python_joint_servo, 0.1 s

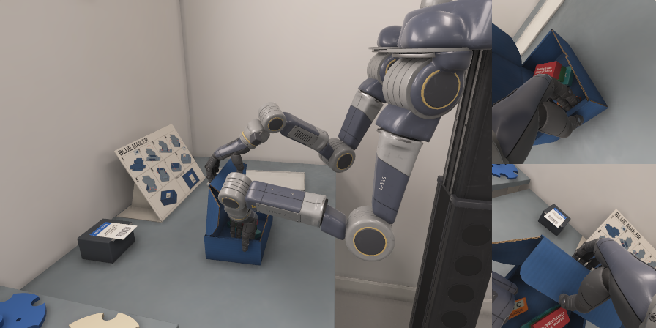R joints -17 30 -24 91 -12 -80 32, 534 34 1017, 14 2 -99, 98 12 14, 59, tips 15 9 124, 21 85 125, 5 81 125, -13 80 122, -28 80 110. L joints 21 16 -25 81 39 -88 -84, 444 120 862, 8 7 -99, -4 100 7, 4, tips 15 -36 124, 24 -54 126, 4 -55 125, -13 -54 122, -27 -52 109. Torso joints 697. Base. Camera 225 850 1388, 26 -90 -35, -96 -27 -3
right.servo_j([-0.289, 0.525, -0.413, 1.581, -0.211, -1.394, 0.565])
right.gripper.move(0.059)
right.move_thumb(0.015, 0.009, 0.124)
right.move_index(0.021, 0.085, 0.125)
right.move_middle(0.005, 0.081, 0.125)
right.move_ring(-0.013, 0.080, 0.122)
right.move_little(-0.028, 0.080, 0.110)
left.servo_j([0.362, 0.288, -0.439, 1.421, 0.683, -1.530, -1.465])
left.gripper.move(0.004)
left.move_thumb(0.015, -0.036, 0.124)
left.move_index(0.024, -0.054, 0.126)
left.move_middle(0.004, -0.055, 0.125)
left.move_ring(-0.013, -0.054, 0.122)
left.move_little(-0.027, -0.052, 0.109)
torso.move(0.697)
base.move(0.000, 0.000, 0.000)

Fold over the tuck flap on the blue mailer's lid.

right.servo_j([-0.293, 0.532, -0.412, 1.598, -0.209, -1.417, 0.563])
right.gripper.move(0.066)
right.move_thumb(0.015, -0.002, 0.123)
right.move_index(0.021, 0.084, 0.126)
right.move_middle(0.004, 0.084, 0.126)
right.move_ring(-0.013, 0.084, 0.122)
right.move_little(-0.028, 0.086, 0.109)
left.servo_j([0.361, 0.287, -0.439, 1.411, 0.683, -1.523, -1.468])
left.gripper.move(0.000)
left.move_thumb(0.017, -0.069, 0.108)
left.move_index(0.020, -0.037, 0.118)
left.move_middle(0.004, -0.048, 0.122)
left.move_ring(-0.013, -0.051, 0.121)
left.move_little(-0.025, -0.049, 0.108)
